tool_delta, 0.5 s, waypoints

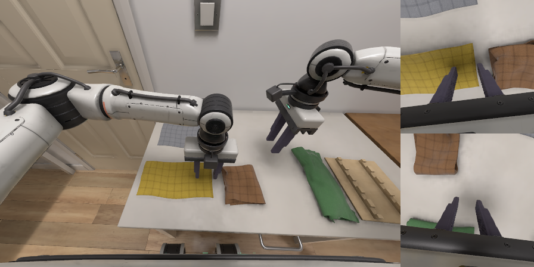R 246 357 275, 0 100 0, 3 0 100, 40. L 21 424 198, -4 100 0, 100 4 -3, 48. Base. Head 0 48. Camera 1259, 0 74 67, 100 0 0

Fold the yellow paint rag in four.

R500500500500500500500 L499500522499500501500
